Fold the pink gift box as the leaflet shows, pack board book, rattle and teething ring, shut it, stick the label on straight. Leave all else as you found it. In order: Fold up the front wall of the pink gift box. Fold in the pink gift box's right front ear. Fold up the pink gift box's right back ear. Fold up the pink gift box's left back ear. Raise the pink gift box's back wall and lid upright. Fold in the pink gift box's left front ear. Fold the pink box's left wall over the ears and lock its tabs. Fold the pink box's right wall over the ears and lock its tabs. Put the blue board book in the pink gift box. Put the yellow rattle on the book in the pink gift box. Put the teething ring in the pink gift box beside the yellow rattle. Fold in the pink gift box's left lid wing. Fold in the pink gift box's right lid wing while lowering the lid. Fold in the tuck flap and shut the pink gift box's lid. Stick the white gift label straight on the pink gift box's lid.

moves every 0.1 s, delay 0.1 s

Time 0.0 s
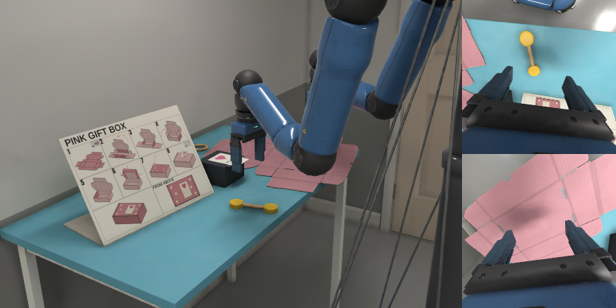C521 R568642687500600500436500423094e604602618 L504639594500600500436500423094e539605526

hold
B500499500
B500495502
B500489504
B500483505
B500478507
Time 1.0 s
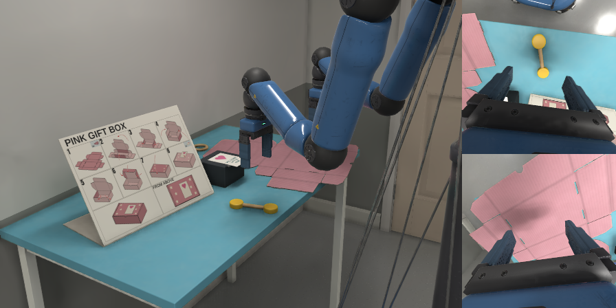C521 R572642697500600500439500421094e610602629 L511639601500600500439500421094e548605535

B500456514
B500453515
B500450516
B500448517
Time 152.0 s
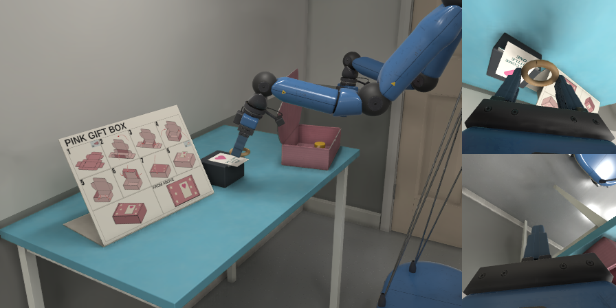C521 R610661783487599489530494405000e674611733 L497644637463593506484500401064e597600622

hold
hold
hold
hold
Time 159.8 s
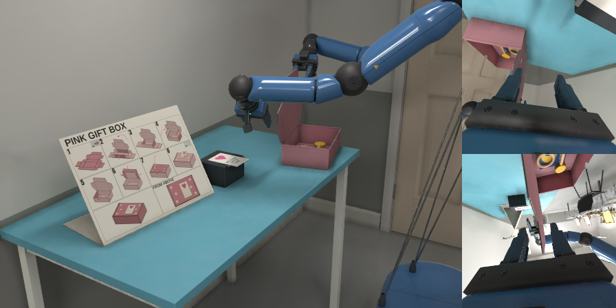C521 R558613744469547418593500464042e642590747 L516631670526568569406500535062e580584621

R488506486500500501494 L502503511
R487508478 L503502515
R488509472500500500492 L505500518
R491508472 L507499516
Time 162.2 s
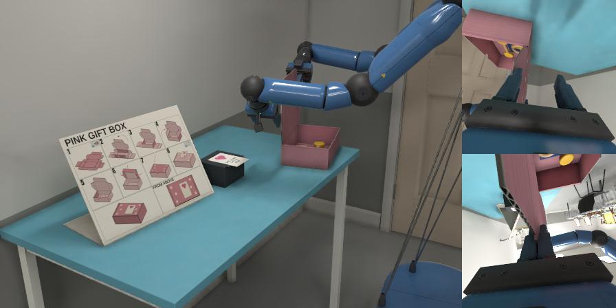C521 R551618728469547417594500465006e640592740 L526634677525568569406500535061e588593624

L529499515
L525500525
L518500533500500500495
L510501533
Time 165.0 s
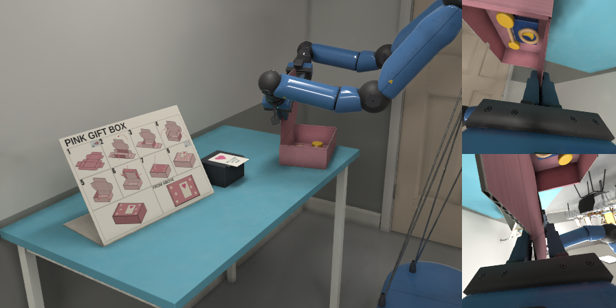C521 R551618729469547417594500465029e640591740 L539634696526568568407500536009e599600630

R506501514
R512501527500500500504
R516503537
R518507541500499500500
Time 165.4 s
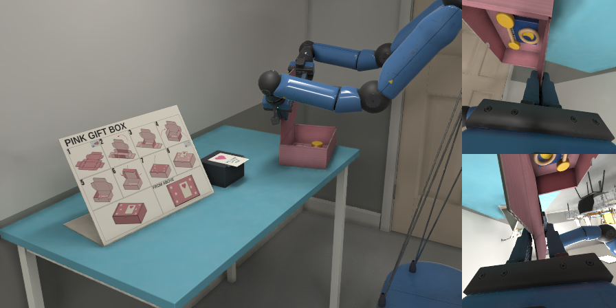C521 R554619737469547417594500465030e640591743 L539634695526568568407500536009e599600630

R518516538
R518525531
R519522517
R520516504
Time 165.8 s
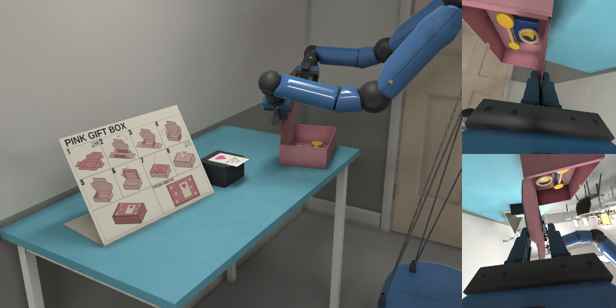C521 R562627752470547417594500466034e642587752 L539634696526568568407500536009e599600630

R522513494
R522509487
R519505478
R513502471
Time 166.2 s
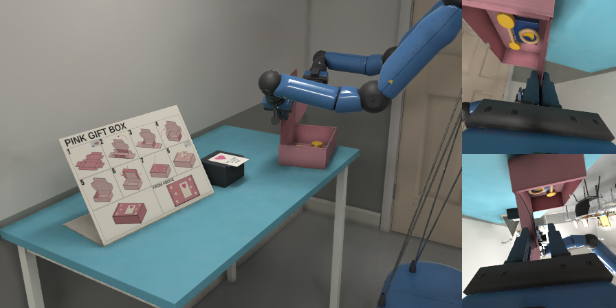C521 R571631749469547417594501465034e650595748 L539634696527568568407499537009e599600630

R504501467
R497500468499499500497 L500500500500498500500
R499501479 L503500499502498505500
R504503491500500500494 L507500498504499509500
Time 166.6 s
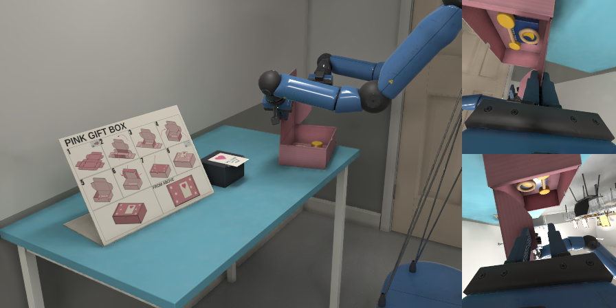C521 R573632736470547417594500466033e656602739 L539634695526568568407499536009e599600630

R509505496 L510501498504500511500
R511506496500500500496 L511501498505500512500
R510508496 L511503497505500513500
R509510496500500500497 L511504497506500514500
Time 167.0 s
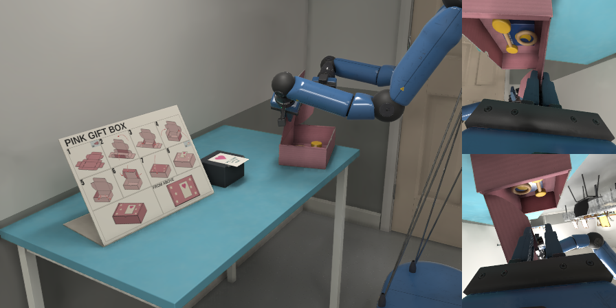C521 R576634734469547417594500465024e659605736 L543634694513567573408480535009e609606627

R510510496 L511505497506500515500
R510510496500500500496 L512505496506500515500
R509512497 L512506496506500514500
R507512497500499500497 L511507497507500514500
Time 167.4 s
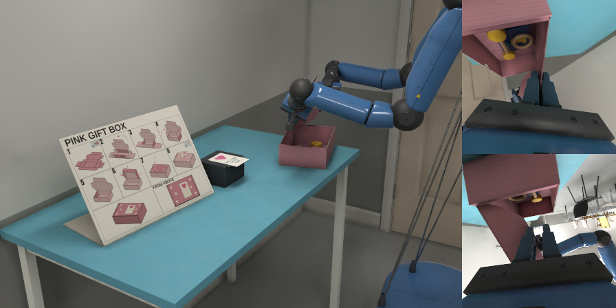C521 R581639732469547417594500465017e663607734 L548636692498563578416457533009e622612622

R507513497 L511508497507500514500
R506513497500500500496 L510508496506500514500
R505514500 L509509497506500514500
R503515503 L509510497506500515500
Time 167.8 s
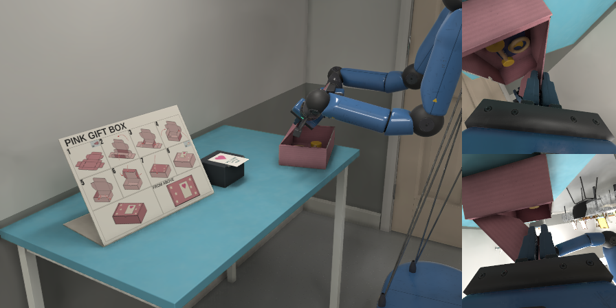C521 R584645732470547417594500466010e665608733 L552639691485554583428437528009e635615618

R502513503 L509511497506500515500
R502509503 L508510498506500513500
R501505502 L505507499504500507500
R500502500500500500503
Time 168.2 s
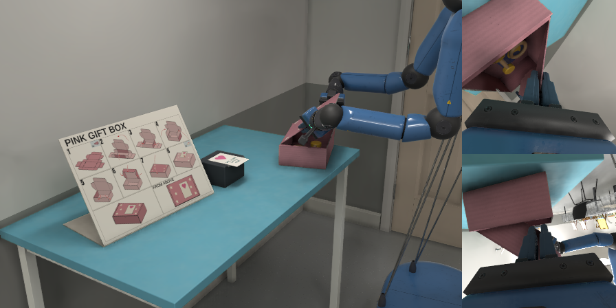C521 R585650733470547417594500466010e665608734 L556643690475543587443421522009e646616614

R499500499500500500503
R499500500500500500503
R500500500500500500503
R500500500500500500495
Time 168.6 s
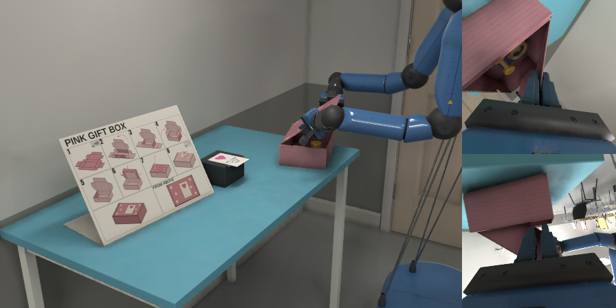C521 R585651733470547417594500466013e665608734 L556643689474542587444420522009e647616614

hold
hold
R500499499
hold
R500500500500500500494
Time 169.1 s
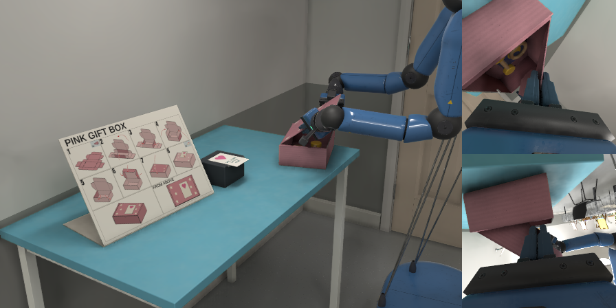C521 R585650733470547417594500466006e665608734 L556643689474542587444420522009e647616614

R502494509
R505485521501501499500
R503472518504505498500
R500460504508509496500
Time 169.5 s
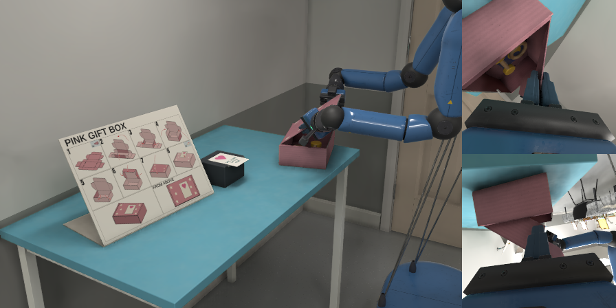C521 R586646739469548418593500464000e665608736 L556643689474542587444420522009e647616614

R497454493510511495500 L500501500501500500500
R496452489510512494500
R495458483510512494500
R493468475509513493500
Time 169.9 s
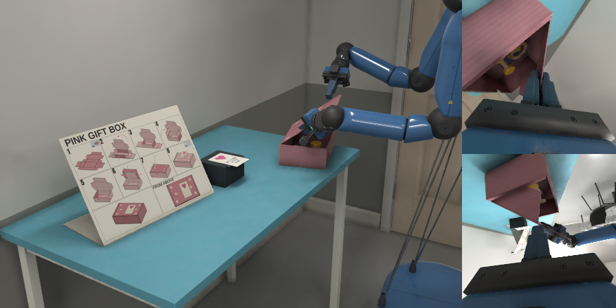C521 R585625736460563433586500448000e670611730 L556643689474542587444420522009e647616614

R492481465508513493500
R491494456507512493500
R491501451506511493500
R491502451507512493500
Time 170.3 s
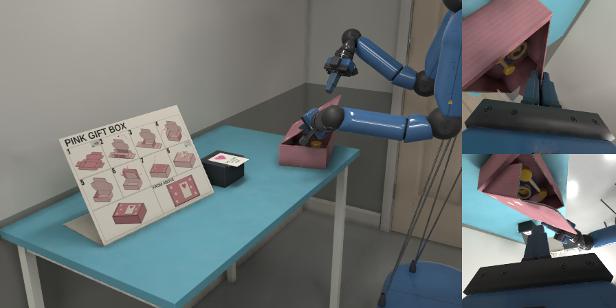C521 R581619719456575450574498433000e671613722 L556643690474542587444420522009e647616614

R491502452507512493500
R492502452506511493500
R495504457505510494500
R499508465505508496500
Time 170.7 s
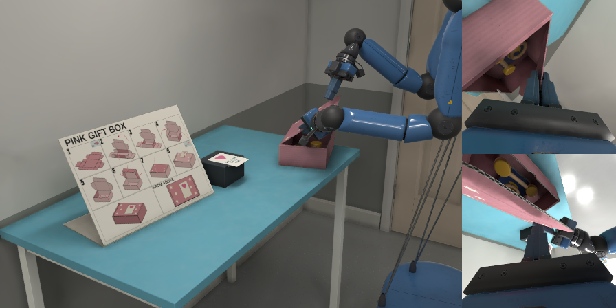C521 R578620698458584467561499420000e671613714 L556643690474542587444420522009e647616614

R505514478503505497500
R511519490
R513523496
R512526497
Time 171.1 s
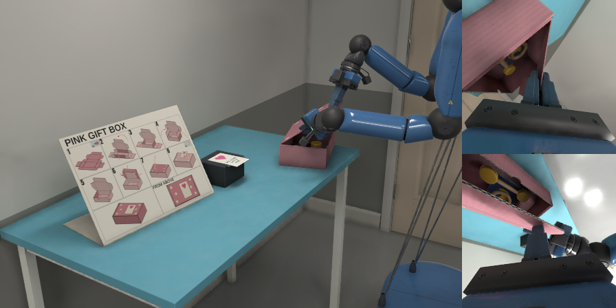C521 R581627690458587473555501416000e674614710 L556644689475542587444420522009e647616614

R506528498
R497530500
R489529503
R485527504
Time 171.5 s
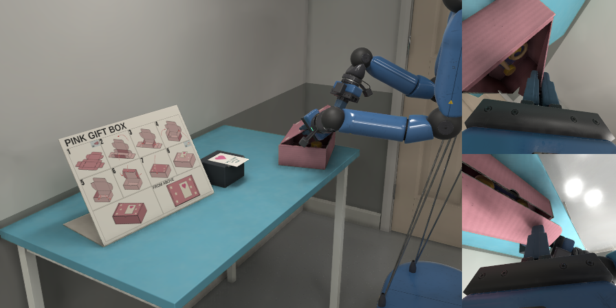C521 R581638689458587473555501417000e680615710 L556644689475542587445420523009e647616614

R489524503 L501500500502499504500
R498525501 L504505500504499511500
R505523499 L508508499505500514500
R509521498 L508508498505500515500
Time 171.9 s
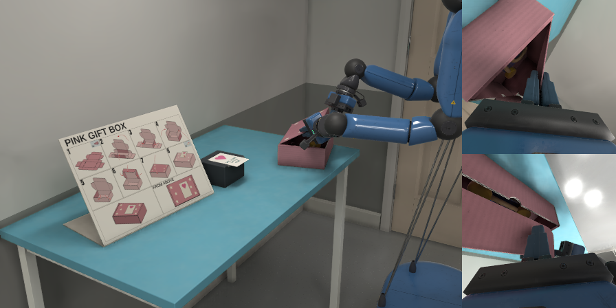C521 R578647690458587472555500417000e680615710 L556646689469536588455413519009e650616613

R507515499 L506506499503501510500
R502507500 L503503499
L502502500501501500500
hold
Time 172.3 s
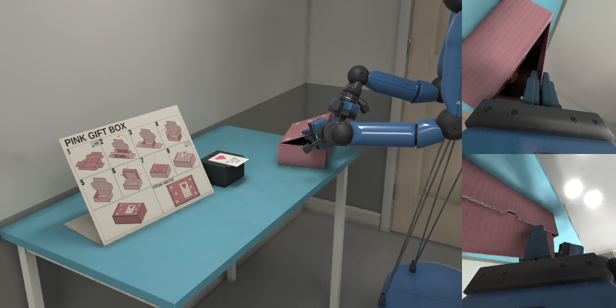C521 R580652690458587472555500417000e683616710 L558648689465529589466408516009e653616612

hold
R511491500
R520480502
R517471514
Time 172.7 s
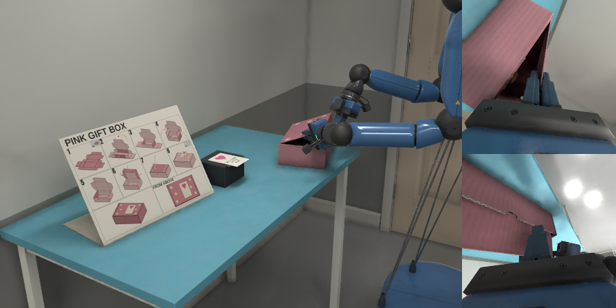C521 R583650690459587472555500417000e685616710 L558648689466529589466408516009e653616612

R508467527500498501500
R497477537499494502500
R488490543497489502500
R484498546497487502500
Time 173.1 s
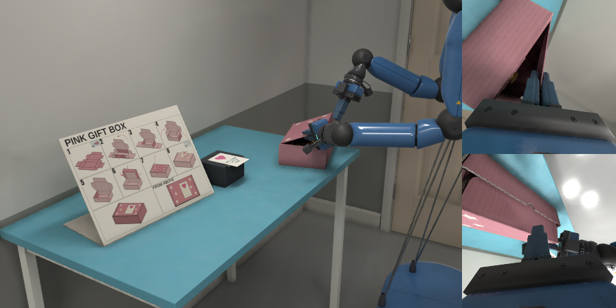C521 R585639703459585469561500420000e685616712 L558648689466529589466408516009e653616612

R484500546497486503500
R485501545498486503500
R487502542498487503500
R494507528498491502500
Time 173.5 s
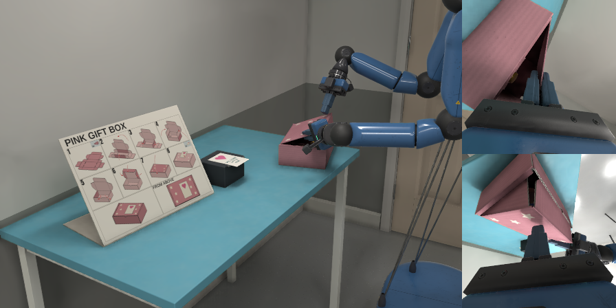C521 R578639723463582456576500435000e673613719 L558648689466529589465408517009e653616612

R500512513499496501500 L500500499500500500510
R502509503 L501500499500500501504
R501502500501500500500 L501499499501499501500
hold
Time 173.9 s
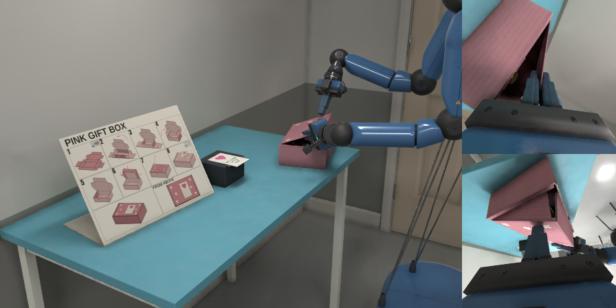C521 R577642728465581452580500440000e669612723 L558649689466529589466408517017e653616612

hold
L499499501
L499499501500500500513
hold
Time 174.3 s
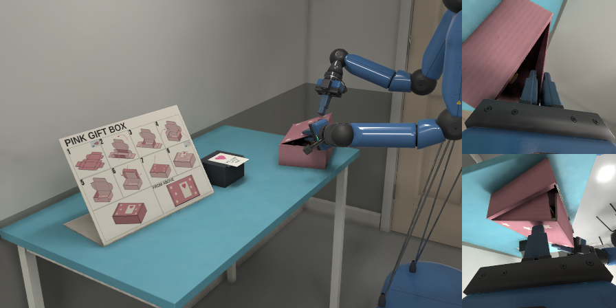C521 R577642728465581453580500440000e669612723 L558648689465528589466407516013e654616612

hold
hold
hold
hold
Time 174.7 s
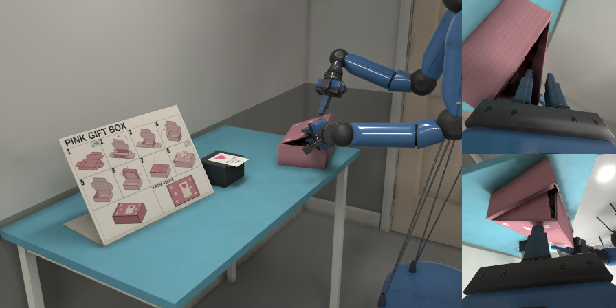C521 R577642728465581453580500440000e669612723 L558648689465529589466408516026e653616612

L501499498
L505496488
L509492476
L511489466
R501503500 L508489463500499500500
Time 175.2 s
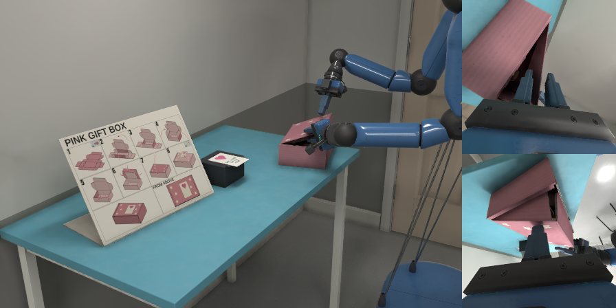C521 R577642728465581453580500440000e669612723 L560647683465529589465408516026e657616611

R503510499 L489493466497495501500
R505519499 L467498472495491502500
R506526499 L456501475494488502500
R503523499 L454501476494488502503
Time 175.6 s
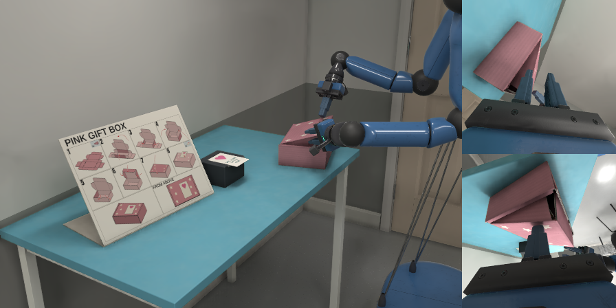C521 R579646728465581453580500441000e670612723 L556643668458531585466408517026e659616613

R501517500 L455501476494488502500
R501512500 L456501475493488503500
R500509500 L457501475493488503500
R500509500 L456500475494487502500
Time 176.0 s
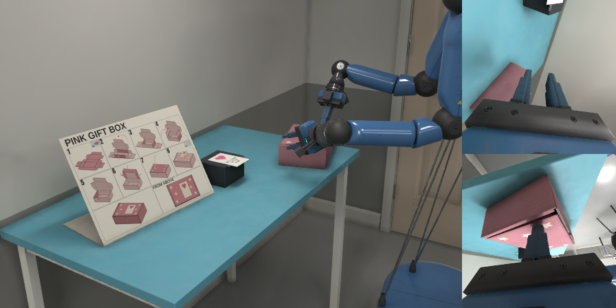C521 R579654728465581453580500440000e672613722 L536644657443537573466408520029e649616614

R500509500 L456500475494487502500
R500511500 L457501475493488502500
L462502478494490502500
R500511500 L468502483495491502500
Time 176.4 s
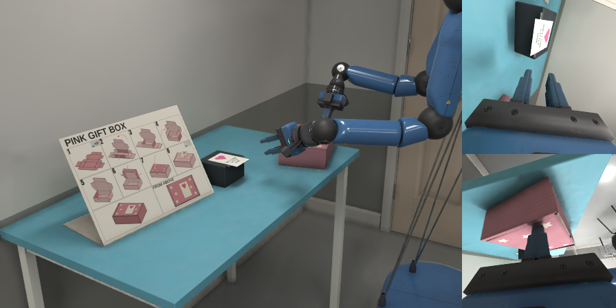C521 R579655728464581453580501440000e672613722 L517644645429541557465409522029e638616613

L480501491
L493500499499498500500
L499501501
hold
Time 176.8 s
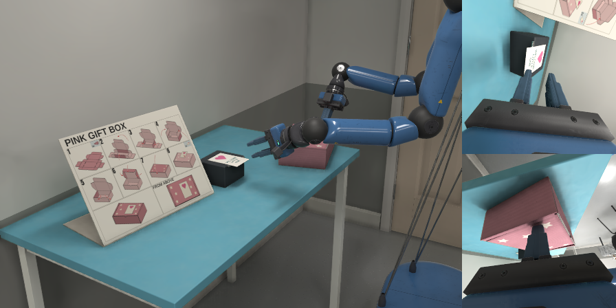C521 R579655728464580453580501440000e672613722 L508644640424542550465409523029e633615613

hold
hold
L497502502
L497503503
L497502503
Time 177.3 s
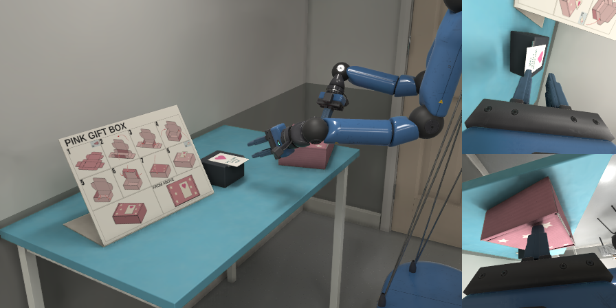C521 R579655728464580453580501440000e672613722 L508644640424542549465409523029e633615613

hold
hold
hold
L495515503
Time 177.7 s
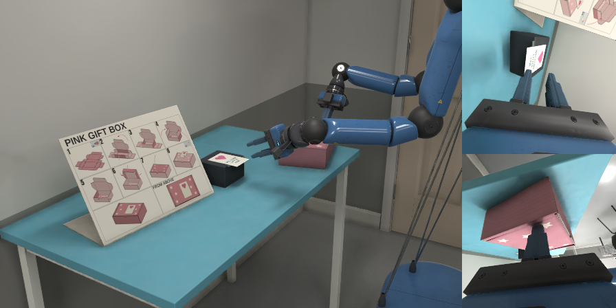C521 R579655728464580453580501440000e672613722 L508644641424542549465409523029e632615613

L491527505
L487527508
L484522511
L482514512
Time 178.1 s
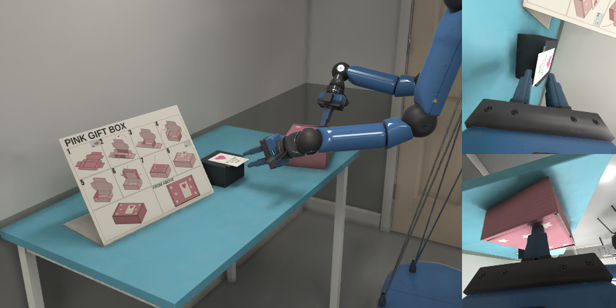C521 R579655728464580453580501440000e672613722 L504654643424542550465409523029e628614614

L483507511
L489503508
hold
hold
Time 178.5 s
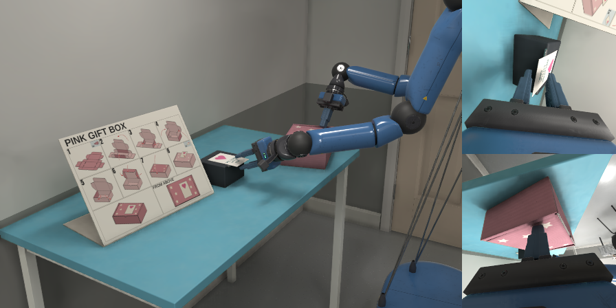C521 R579655728464580453580501440000e672613722 L499656647424542550465409523029e620612615

L499501501500500499471
hold
hold
hold
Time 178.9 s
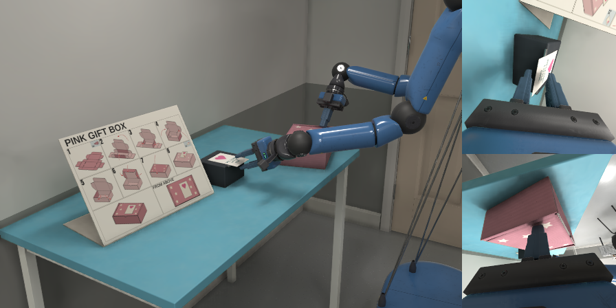C521 R579655728464580453580501440000e672613722 L499656647424542550464409523026e620612615

hold
hold
hold
hold
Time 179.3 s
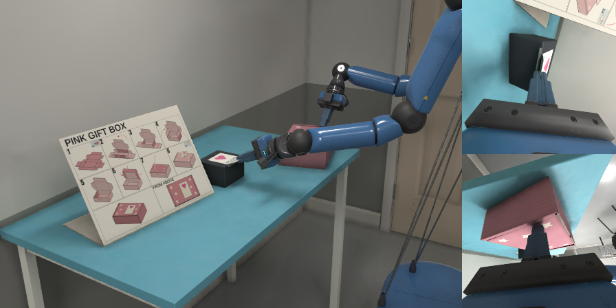C521 R579655728464580453580501440000e672613722 L498654647423540550466408522000e620612615

hold
hold
L500509500
L503502498
L506494496
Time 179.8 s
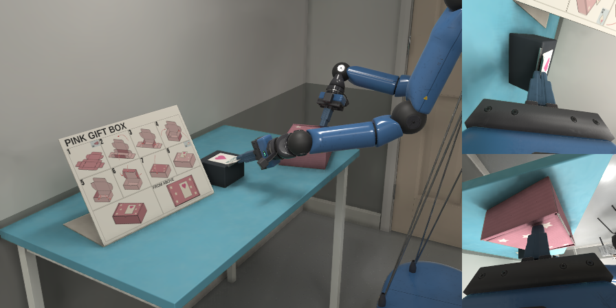C521 R579655728464580453580501440000e672613722 L498654647423540550467408522000e620612615

L509483494
L509476495
L510475494
L511475493
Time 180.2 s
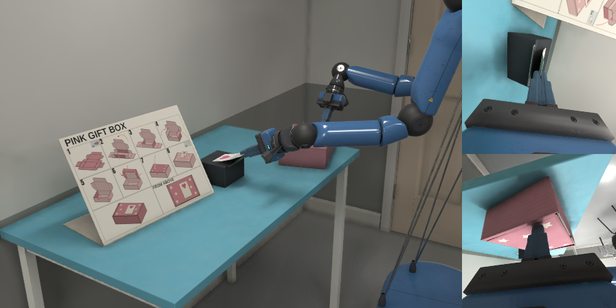C521 R579655728464580453580501440000e672613722 L502647644424542549465409523000e626614614

L510474493
L509477494
L505486497
hold
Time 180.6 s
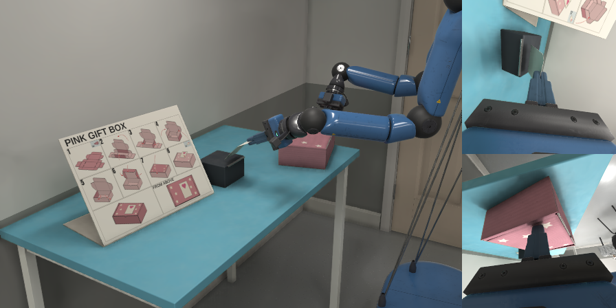C521 R579655728464580453580501440000e672613722 L508636641424542549464409523000e632615613

hold
hold
R501507500 L511501515500499500500
R501503500 L523501529500497500500
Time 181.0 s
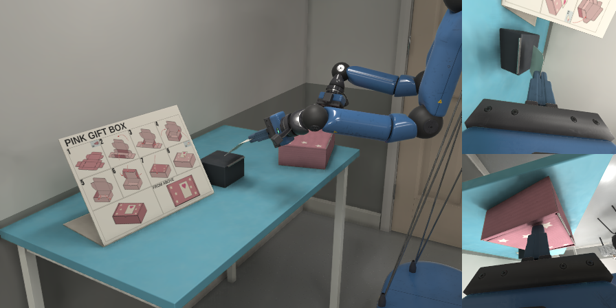C521 R579655728464580453580501440000e672613722 L508635640424542550464409523000e632615613

R501499500 L531500537500496500500
R501494500 L534499540500496501500
R501490499 L536499540500496501500
R500488499 L536499539500496500500
